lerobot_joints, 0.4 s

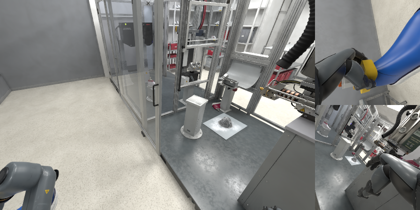R joints -28 65 -31 126 -44 -46 102, 417 -292 136, 42 -7 -91, 89 -15 42, 76, tips 17 0 123, 28 93 125, 6 93 125, -17 93 121. L joints -21 3 37 126 -42 -106 16, 95 574 232, -70 3 -71, -6 -100 1, 52, tips 17 -10 124, 26 -78 125, 6 -78 125, -15 -78 121. Torso joints 850. Base. Head 18 32. Camera 136 30 747, 81 26 -53, 31 -95 0
{"right_j1.pos": -28.4, "right_j2.pos": 65.1, "right_j3.pos": -30.6, "right_j4.pos": 125.8, "right_j5.pos": -43.9, "right_j6.pos": -46.0, "right_j7.pos": 101.8, "right_grip.pos": 80, "right_thumb_x.pos": 16.6, "right_thumb_y.pos": -0.1, "right_thumb_z.pos": 123.2, "right_index_x.pos": 27.8, "right_index_y.pos": 92.6, "right_index_z.pos": 124.8, "right_middle_x.pos": 5.6, "right_middle_y.pos": 93.0, "right_middle_z.pos": 124.7, "right_ring_x.pos": -16.8, "right_ring_y.pos": 93.4, "right_ring_z.pos": 121.4, "left_j1.pos": -21.3, "left_j2.pos": 3.2, "left_j3.pos": 36.8, "left_j4.pos": 126.2, "left_j5.pos": -41.9, "left_j6.pos": -106.2, "left_j7.pos": 15.9, "left_grip.pos": 54, "left_thumb_x.pos": 17.0, "left_thumb_y.pos": -10.2, "left_thumb_z.pos": 123.7, "left_index_x.pos": 26.4, "left_index_y.pos": -78.1, "left_index_z.pos": 124.9, "left_middle_x.pos": 5.6, "left_middle_y.pos": -78.3, "left_middle_z.pos": 124.9, "left_ring_x.pos": -15.4, "left_ring_y.pos": -78.4, "left_ring_z.pos": 121.3, "t1.pos": 850.3, "forward.pos": 0.0, "left.pos": 0.0, "turn_left.pos": 0.0, "pan.pos": 18.0, "tilt.pos": 32.0}

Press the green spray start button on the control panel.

{"right_j1.pos": -27.5, "right_j2.pos": 64.9, "right_j3.pos": -30.9, "right_j4.pos": 125.0, "right_j5.pos": -43.1, "right_j6.pos": -45.7, "right_j7.pos": 101.4, "right_grip.pos": 79, "right_thumb_x.pos": 16.6, "right_thumb_y.pos": -0.8, "right_thumb_z.pos": 123.3, "right_index_x.pos": 27.7, "right_index_y.pos": 93.3, "right_index_z.pos": 124.8, "right_middle_x.pos": 5.6, "right_middle_y.pos": 92.8, "right_middle_z.pos": 124.7, "right_ring_x.pos": -16.5, "right_ring_y.pos": 92.9, "right_ring_z.pos": 121.4, "left_j1.pos": -20.5, "left_j2.pos": 3.7, "left_j3.pos": 36.3, "left_j4.pos": 126.1, "left_j5.pos": -42.5, "left_j6.pos": -107.1, "left_j7.pos": 15.6, "left_grip.pos": 38, "left_thumb_x.pos": 18.5, "left_thumb_y.pos": -52.3, "left_thumb_z.pos": 112.6, "left_index_x.pos": 25.4, "left_index_y.pos": -55.1, "left_index_z.pos": 119.9, "left_middle_x.pos": 5.6, "left_middle_y.pos": -64.9, "left_middle_z.pos": 121.8, "left_ring_x.pos": -16.4, "left_ring_y.pos": -73.1, "left_ring_z.pos": 120.9, "t1.pos": 850.8, "forward.pos": 21.2, "left.pos": 0.1, "turn_left.pos": 0.3, "pan.pos": 17.9, "tilt.pos": 32.0}
